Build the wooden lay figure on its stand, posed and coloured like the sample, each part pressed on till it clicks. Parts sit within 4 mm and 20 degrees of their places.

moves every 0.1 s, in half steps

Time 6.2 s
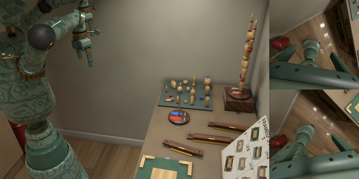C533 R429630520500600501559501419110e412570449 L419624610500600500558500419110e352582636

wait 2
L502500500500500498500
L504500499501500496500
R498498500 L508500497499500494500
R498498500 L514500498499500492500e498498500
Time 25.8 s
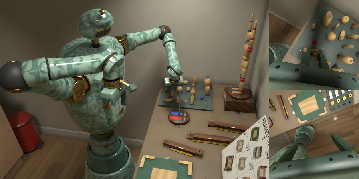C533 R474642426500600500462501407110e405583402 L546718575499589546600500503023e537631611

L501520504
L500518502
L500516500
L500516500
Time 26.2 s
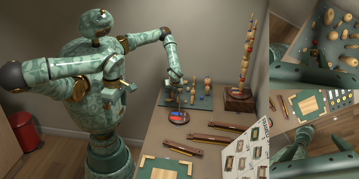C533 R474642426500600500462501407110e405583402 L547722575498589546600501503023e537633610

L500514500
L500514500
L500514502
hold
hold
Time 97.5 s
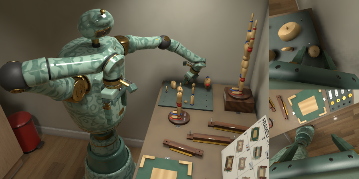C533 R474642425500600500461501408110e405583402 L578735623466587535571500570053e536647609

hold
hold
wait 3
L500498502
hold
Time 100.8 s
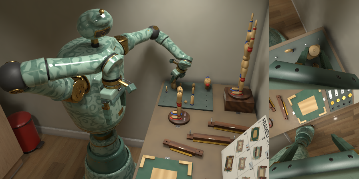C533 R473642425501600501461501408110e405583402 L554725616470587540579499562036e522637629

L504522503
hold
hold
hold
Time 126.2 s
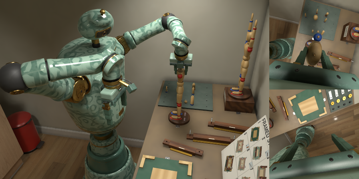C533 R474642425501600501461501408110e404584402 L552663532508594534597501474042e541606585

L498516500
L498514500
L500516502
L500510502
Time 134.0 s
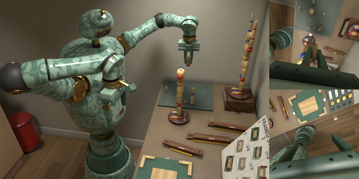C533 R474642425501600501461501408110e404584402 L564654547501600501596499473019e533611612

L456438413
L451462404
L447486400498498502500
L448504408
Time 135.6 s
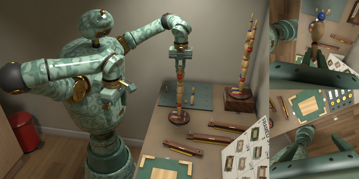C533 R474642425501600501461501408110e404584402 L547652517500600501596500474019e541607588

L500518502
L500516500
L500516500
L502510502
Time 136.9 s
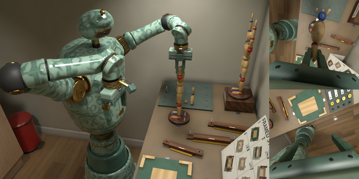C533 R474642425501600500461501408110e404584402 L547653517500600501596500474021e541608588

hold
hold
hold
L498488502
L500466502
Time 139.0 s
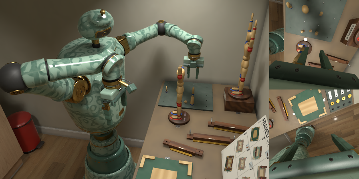C533 R474642425501600500461501408110e404584402 L574687554500600500596500473036e534626615

L513610522
L513610522
L513604522
L509588519
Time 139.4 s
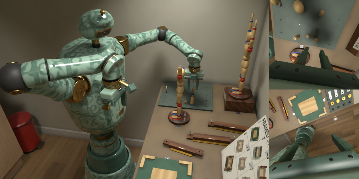C533 R474642425501600500461501408110e404584402 L576710559499600500596501473036e534635615

L506562515
L503530508
hold
hold
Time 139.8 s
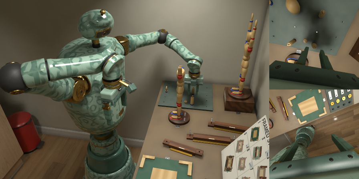C533 R474642425501600500461501408110e404584402 L577719561500600500596500473036e534639614

hold
hold
L500518500
L498538500
L498554500
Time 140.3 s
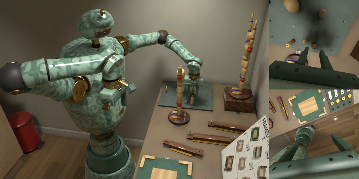C533 R474642425501600500461501408110e404584402 L577722561500600500596500473036e535640613

L500556500
L500548500
L500534500500500498500
L500518500
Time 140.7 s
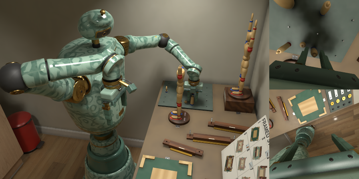C533 R474642425501600500461501408110e404584402 L577732561500600500596500473036e536645611

hold
hold
hold
L498500502500500500464
hold
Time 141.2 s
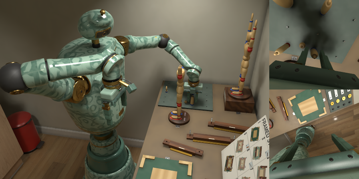C533 R474642425501600500461501408110e404584402 L577733561500600500596500473025e536645611

hold
L500498500
L500484500
L498456498
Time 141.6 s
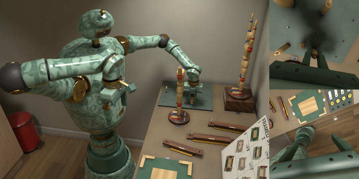C533 R474642425501600500461501408110e404584402 L577732561500600500596500473019e536645611

L495426495
L489402490
L486388486e494448515
L484384486
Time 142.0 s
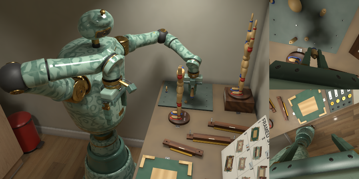C533 R474642425501600500461501408110e404584402 L576714559501600500596499473019e534637615

L482384485
L482386485
L482384485
L482386485
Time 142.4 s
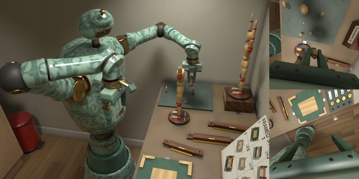C533 R474642425501600500461501408110e404583402 L572690556501600500596499473019e532627617

L482386483
L480384483
L478384481
L474388480
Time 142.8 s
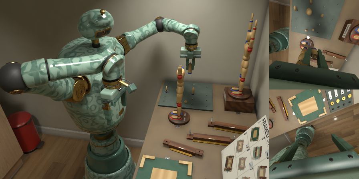C533 R474642425501600500461501408110e404583402 L568667553501600500596499473019e532618616

L467396475
L458412470
L450440465
L448474465500498502500
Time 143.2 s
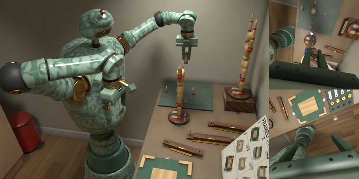C533 R474642425501600500461501408110e404583402 L560648547501600501596499473019e532610612

L459494474e501488490
L479500489
L494500497500500500500
hold
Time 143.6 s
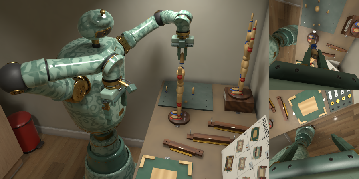C533 R474642425501600500461501408110e404584402 L555648543500600501597500474019e532608611

hold
L500510502500502500500
L500520502
L500522502500502500500
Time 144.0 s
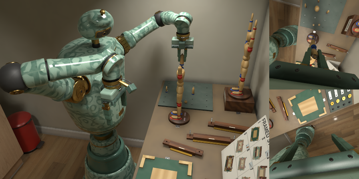C533 R474642425501600500461501408110e404584402 L555651544500600501596500473019e532609611

L500518502
L500516502
L500518500
L500516500
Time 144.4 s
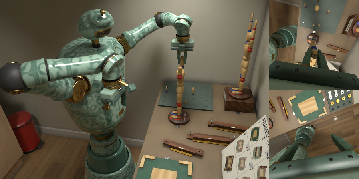C533 R474642425501600500461501408110e404584402 L555653544500600501596500473019e533611612

L500518500
L500510498
L500504498
hold
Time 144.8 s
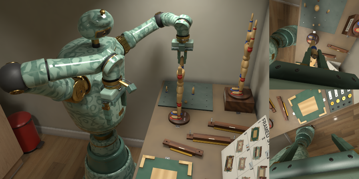C533 R474642425501600500461501408110e404584402 L555653544500600501596500473019e533611612

L500504500
hold
hold
L500500500
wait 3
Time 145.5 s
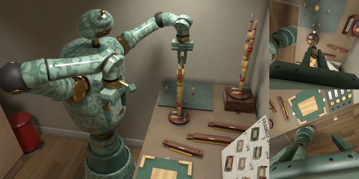C533 R474642425501600500461501408110e404584402 L555653544500600501596500473019e533611612

L500500500500500500534
hold
hold
hold
L500498500
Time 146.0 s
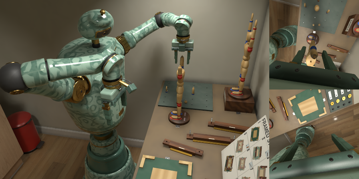C533 R474642425501600500461501408110e404584402 L555653544500600501596500473053e533611612

L500480500
L500458500
L499448506
L500456514498500500500
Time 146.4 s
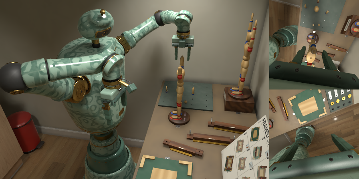C533 R474642425501600500461501408110e404584402 L555647544500600501596500473053e532608611

L507484533496500499500
L515514555496500501500
L518542571494500501500
L520560577494500501500
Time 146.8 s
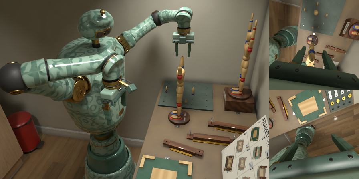C533 R474642425501600500461501408110e404584402 L558648554500600497596499473053e527611619

L516574577494500503500
L512580570494500503500
L508588562494500501500
L502594555494500501500
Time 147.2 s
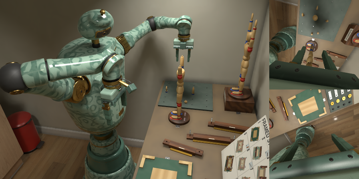C533 R474642425501600500461501408110e404584402 L561665569498600492596500473053e519623631

L499596548494500501500
L498600544494498503500
L498600540494498503500
L500600540494500501500
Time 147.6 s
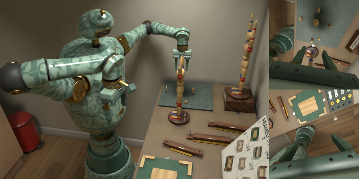C533 R474642425501600500461501408110e404584402 L561685578496599487596501473053e512631637

L502598543492500501500
L502598543492498501500
L504598545
L506596545498500500500
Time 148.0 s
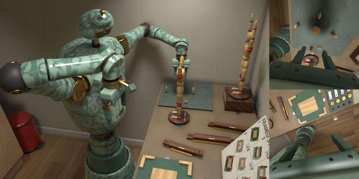C533 R474642425501600500461501408110e404584402 L561706587495598482596500473053e508634639

L506584541
L506566533
L503540521
hold
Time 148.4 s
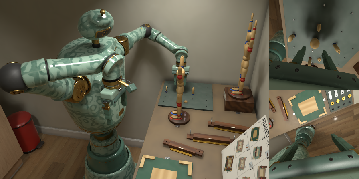C533 R474642425501600500461501408110e404584402 L562721593494598482596501473053e509636639

hold
hold
hold
hold
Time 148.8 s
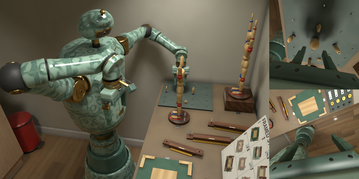C533 R474642425501600500461501408110e404584402 L562721594495598482596500473053e509636639

L500528500
L498556500
L498564500500498500500e527508483
L500552502e525504483
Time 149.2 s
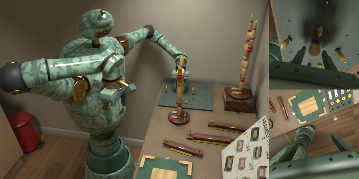C533 R474642425501600500461501408110e404584402 L562731593494598482596501474053e513637636

L500530502
hold
hold
hold
hold
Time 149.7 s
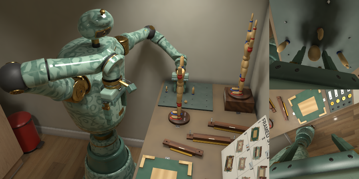C533 R474642425501600500461501408110e404583402 L562734594495598482596500474053e515637635

hold
L500500500500500500460
L500500500500500500460
L500500500500500500460
L500498500500500500490
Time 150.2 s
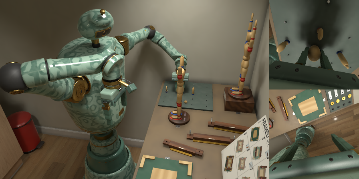C533 R474642425501600500461501408110e404583402 L562734594495598482596500474035e515637635

L501488496500500500490
L501472492500500500490
L506462475
L511464447
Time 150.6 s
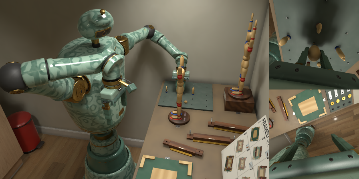C533 R474642425501600500461501408110e404583402 L563728590495598482597500474035e514637635

L517474420500502500500
L521484404
L519488404
L515490419
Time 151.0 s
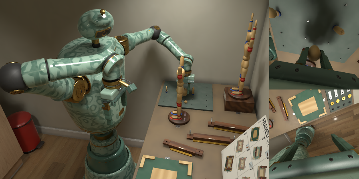C533 R474642425501600500461501408110e404583402 L567725571495598482596500473035e524636628

L509494447e530494470
L505496477
hold
hold
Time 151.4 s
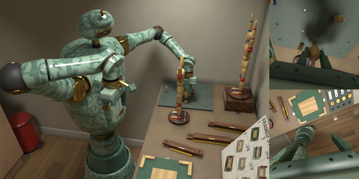C533 R474642425501600500461501408110e404584402 L568724567495598482596500473035e528636624

hold
hold
L497506492
L496512485
L496514485
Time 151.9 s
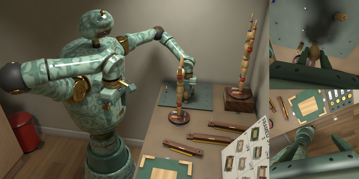C533 R474642425501600500461501408110e404584402 L568726565495598482596500473035e528636623

L497512492
L498512498
L498514500
L500516500
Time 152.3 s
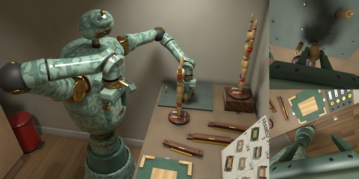C533 R474642425501600500461501408110e404584402 L567729564495598482596500473035e529637621

L500516500
L500514500
L498514500
hold
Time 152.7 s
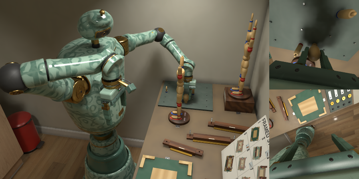C533 R474642425502600500461501408110e404584402 L567730564495598482596500473035e530638621

hold
L500514502502500500500
hold
hold
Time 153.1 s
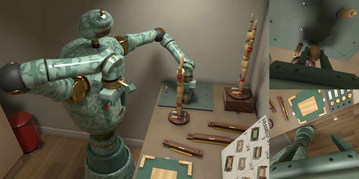C533 R474642425502600500461501408110e404584402 L567730564495598482596500473035e530638620

L500486502
L500452500
L500410498
L499388496
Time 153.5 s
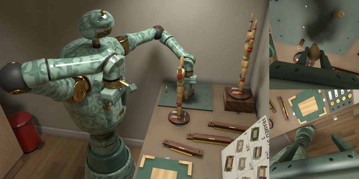C533 R474642425501600500461501408110e404584402 L568718564496598483596500473035e528635623

L501378492
L505378491e488460511
L508380485e496460501
L511382479e505462493
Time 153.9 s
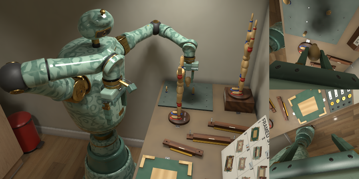C533 R474642425501600500461501408110e404583402 L569694562496598483596500473035e525627626

L514384472e511460481
L519384466e516454474
L522388457
L521392450498500500500
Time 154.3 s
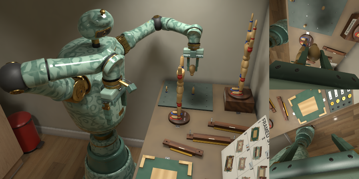C533 R474642425501600500461501408110e404583402 L573670554495598483596500474035e528618621

L512396443
L500400439
L479408434
L457420429
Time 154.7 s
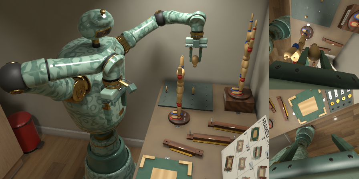C533 R474642425501600500461501408110e404583402 L571650541496598482596499474035e532608611

L430442434
L413460442
L413482460e494484497
L425498475e493492505
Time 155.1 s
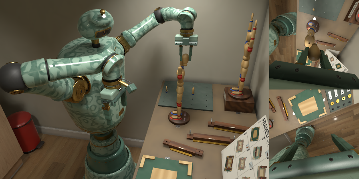C533 R474642425501600500461501408110e404583402 L555643530497598483596499474035e532603607

L455506492
hold
L498500500
L500500500
